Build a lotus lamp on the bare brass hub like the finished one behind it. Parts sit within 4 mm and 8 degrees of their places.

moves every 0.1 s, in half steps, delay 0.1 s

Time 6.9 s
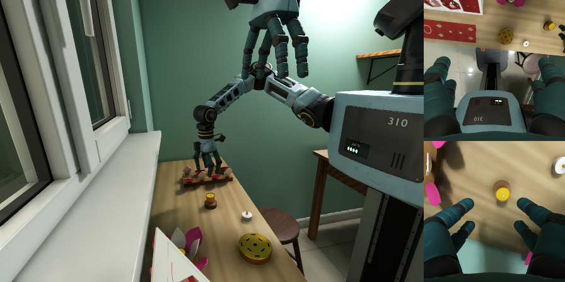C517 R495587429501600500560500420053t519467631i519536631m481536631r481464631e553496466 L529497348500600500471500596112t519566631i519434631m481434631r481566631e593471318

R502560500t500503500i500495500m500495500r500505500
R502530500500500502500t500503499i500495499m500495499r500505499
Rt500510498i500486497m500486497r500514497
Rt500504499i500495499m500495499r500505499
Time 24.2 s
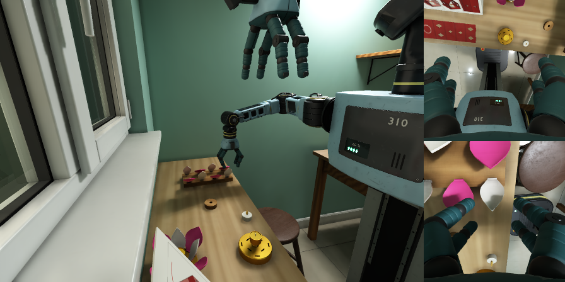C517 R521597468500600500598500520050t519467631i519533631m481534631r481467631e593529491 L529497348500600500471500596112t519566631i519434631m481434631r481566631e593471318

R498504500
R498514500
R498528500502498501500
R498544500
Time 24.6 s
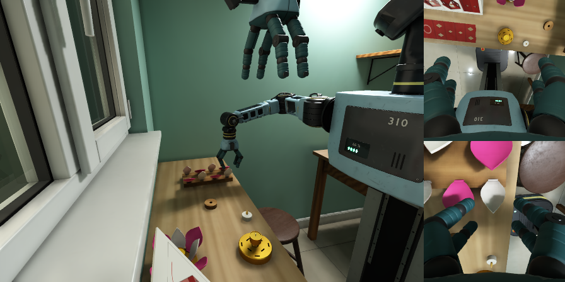C517 R520599468500600500598500521050t519467631i519533631m481534631r481467631e592529491 L529497348500600500471500596112t519566631i519434631m481434631r481566631e593471318

R500556500
R502552500
R504538499
R504520499
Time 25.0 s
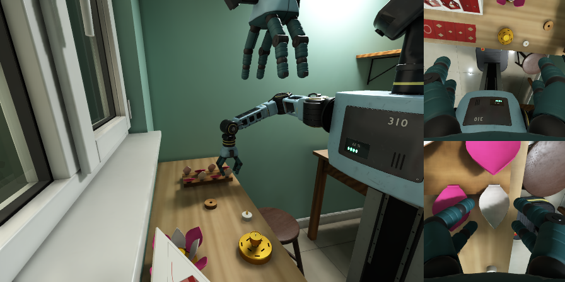C517 R520608468500600500598500521050t519467631i519533631m481534631r481467631e589529491 L529497348500600500471500596112t519566631i519434631m481434631r481566631e593471318

hold
hold
hold
Rt500506500i500494500m500494500r500506500
Rt500512500i500488500m500488500r500512500
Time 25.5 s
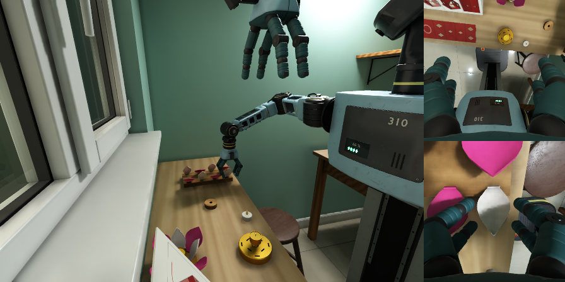C517 R520610468500600501598500522050t519467631i519533631m481534631r481467631e589529491 L529497348500600500471500596112t519566631i519434631m481434631r481566631e593471318

Rt500512500i500488500m500488500
Rt500502499i500497499m500497499r500503499
Ri500497499r500499500
hold
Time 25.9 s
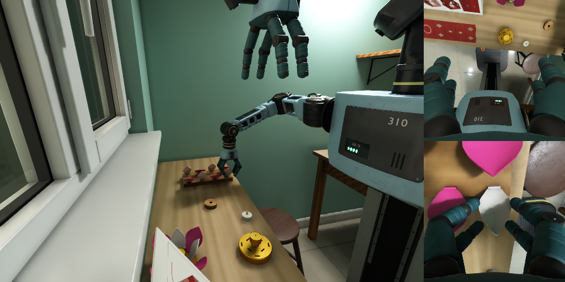C517 R520610468500600501598500522039t519473631i519528632m481524631r481476630e589529491 L529497348500600500471500596112t519566631i519434631m481434631r481566631e593471318

Rt500503500i500494499m500498500r500501500
Ri500495499
hold
hold
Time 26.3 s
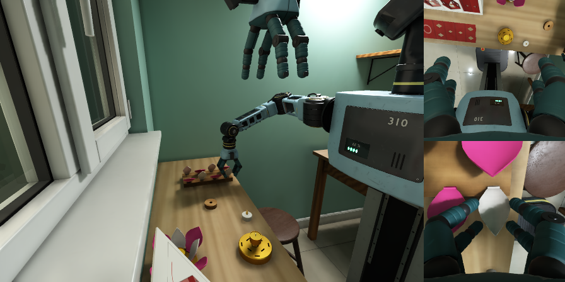C517 R520610468500600501598500521038t519473631i519527631m481524631r481475631e589529491 L529497348500600500471500596112t519566631i519434631m481434631r481566631e593471318

hold
R502482500
R501464498
R502452493500496500500e511502502
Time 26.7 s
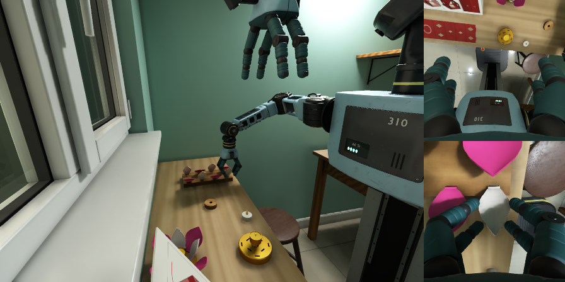C517 R520607468500600500598500521038t519473631i519527631m481523631r481476630e589528491 L529497348500600500471500596112t519566631i519434631m481434631r481566631e593471318

R504452485500490500500e509504502
R510466456500472498500e501506498
R516482422500450498500
R524494387500426498500
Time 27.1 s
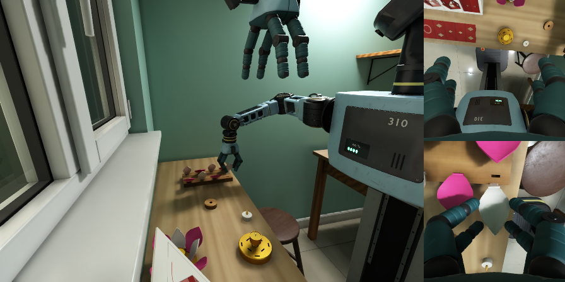C517 R521601462500600500593500536037t519473631i519527631m481523631r481476630e590529491 L529497348500600500471500596112t519566631i519434631m481434631r481566631e593471318

R530498363500410500500
R535498349500402500500
R538498344500398498500
R542498344500398498500
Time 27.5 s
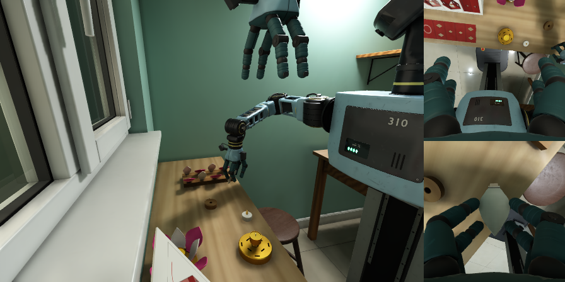C517 R526601437500600502560499580037t519473631i519527631m481523631r481476630e578529489 L529497348500600500471500596112t519566631i519434631m481434631r481566631e593471318

R544498345498398499500
R547500346498398499500e379510441
R549500346498398499500
R551498347500396500500
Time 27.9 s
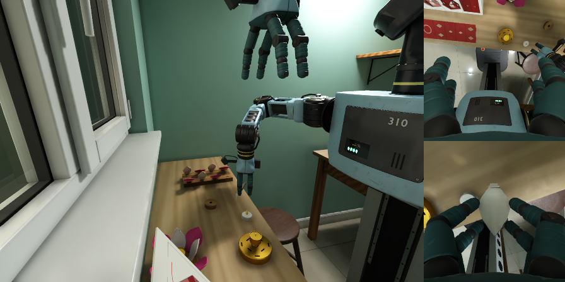C517 R532601414500600502510498599037t519473631i519527631m481523631r481476630e564531483 L529497348500600500471500596112t519566631i519434631m481434631r481566631e593471318

R554500349500398500500
R554506357500404498500
R549512373500414498500
R539518406498438499500
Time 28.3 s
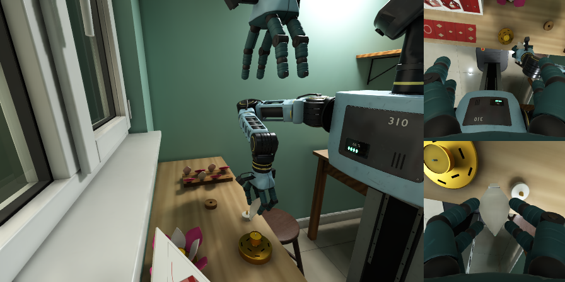C517 R540602388500600503452497588037t519473631i519527631m481523631r481476630e541533465 L529497348500600500471500596112t519566631i519434631m481434631r481566631e593471318

R525522442498460500500e468510436
R514516472
R506508490498492500500
hold
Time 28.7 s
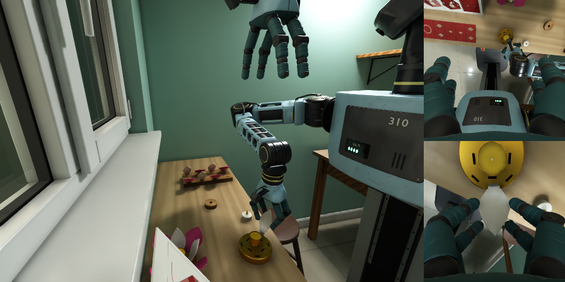C517 R544605378499600502433498574037t519473631i519527631m481523631r481476630e533535451 L529497348500600500471500596112t519566631i519434631m481434631r481566631e593471318

R501500498
hold
hold
R498500492501502498500
R493502489501502496500
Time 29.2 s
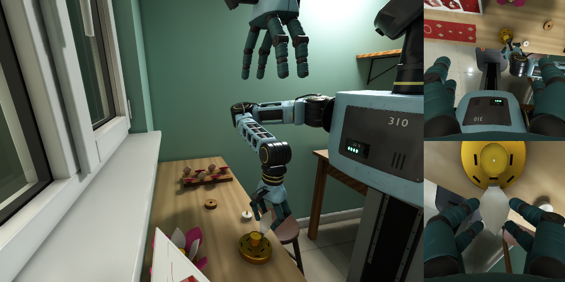C517 R543605378499600502433498574037t519473631i519527631m481523631r481476630e533535451 L529497348500600500471500596112t519566631i519434631m481434631r481566631e593471318

R493502489
R496504491
R499506494
R500510498500500500500
